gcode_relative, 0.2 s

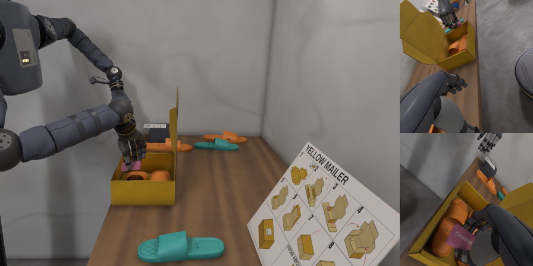R 449 -78 125, 13 0 -99, -2 100 0, 35, tips 15 21 125, 20 71 126, 4 71 125, -13 72 121, -27 68 109. L 327 383 152, 0 0 -100, -42 91 0, 88, tips 16 5 125, 21 -98 125, 4 -98 125, -12 -98 122, -27 -97 106. Base. Camera 606 -1104 529, 6 96 -28, 100 -5 4

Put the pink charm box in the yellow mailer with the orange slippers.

T1 G91 G1 X2.9 Y10.3 Z-32.6 A0.0 B-0.3 C1.3 S20.8
T2 G91 G1 X0.0 Y0.0 Z0.0 A0.0 B0.0 C0.0 S87.9
